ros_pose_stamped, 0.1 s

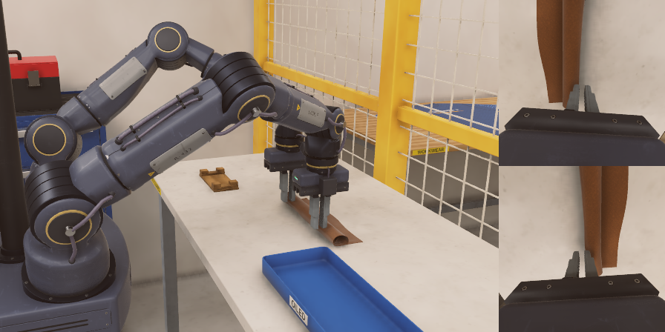R 584 -78 37, 0 0 -100, 100 -1 0, 9. L 586 95 36, 0 0 -100, -100 1 0, 9. Base. Camera 49 -1123 531, 32 90 -30, 94 -34 0
right_pose: {position: {x: 0.5840, y: -0.0781, z: 0.0366}, orientation: {x: -0.711, y: -0.703, z: 0.001, w: 0.002}}
right_gripper: {position: 0.0094}
left_pose: {position: {x: 0.5864, y: 0.0947, z: 0.0362}, orientation: {x: 0.702, y: -0.712, z: 0.000, w: 0.002}}
left_gripper: {position: 0.0093}
base: {forward: 0.0000, left: 0.0000, turn_left: 0.000}

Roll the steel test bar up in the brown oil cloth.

right_pose: {position: {x: 0.6085, y: -0.0780, z: 0.0378}, orientation: {x: -0.711, y: -0.703, z: 0.001, w: 0.001}}
right_gripper: {position: 0.0097}
left_pose: {position: {x: 0.6109, y: 0.0944, z: 0.0378}, orientation: {x: 0.702, y: -0.712, z: 0.001, w: 0.000}}
left_gripper: {position: 0.0097}
base: {forward: -0.0001, left: 0.0000, turn_left: 0.000}
